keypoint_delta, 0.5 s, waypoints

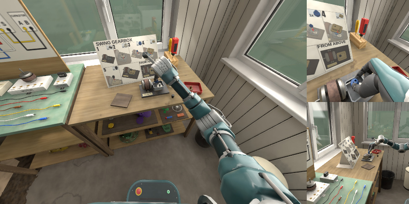R 22 419 557, -33 91 26, 59 -2 81, 3, tips 15 33 124, 16 56 125, 7 45 63, -10 43 56, -22 42 51. Base. Camera 1271, 0 76 65, 100 0 0

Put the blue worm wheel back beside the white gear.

R500532500502500503497500496t502511497i502490496m500500500r500500500l500500500 B500500500
